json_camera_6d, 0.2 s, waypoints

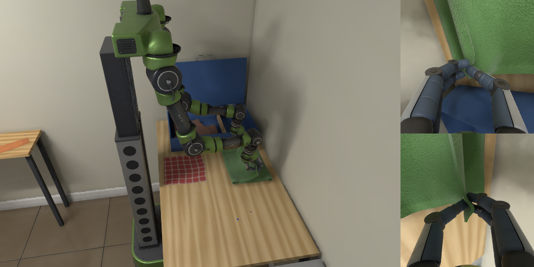R 322 201 1596, 47 66 59, 86 -49 -15, 0, tips 0 -5 142, 12 6 145, -12 7 144. L 284 67 1781, 49 77 41, -84 28 47, 0, tips 0 6 142, 12 -5 144, -12 -9 145. Base. Camera 1963, -1 -81 -59
{"right": {"position": [0.322, 0.201, 1.596], "rotation": [-0.190, -0.579, 0.793, 0.861, -0.486, -0.148], "gripper": 0.000, "thumb": [0.000, -0.005, 0.142], "index": [0.012, 0.006, 0.145], "middle": [-0.012, 0.007, 0.144]}, "left": {"position": [0.284, 0.067, 1.781], "rotation": [-0.244, 0.569, -0.785, -0.839, 0.282, 0.466], "gripper": 0.000, "thumb": [0.000, 0.006, 0.142], "index": [0.012, -0.005, 0.144], "middle": [-0.012, -0.009, 0.145]}, "base": [0.000, 0.000, 0.000]}

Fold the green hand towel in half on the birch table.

{"right": {"position": [0.342, 0.208, 1.602], "rotation": [-0.195, -0.576, 0.794, 0.852, -0.500, -0.153], "gripper": 0.000, "thumb": [0.000, 0.012, 0.132], "index": [0.012, -0.009, 0.137], "middle": [-0.012, -0.007, 0.137]}, "left": {"position": [0.299, 0.072, 1.790], "rotation": [-0.219, 0.572, -0.790, -0.854, 0.280, 0.439], "gripper": 0.000, "thumb": [0.000, -0.012, 0.133], "index": [0.012, 0.008, 0.137], "middle": [-0.012, 0.007, 0.137]}, "base": [0.000, 0.001, 0.000]}
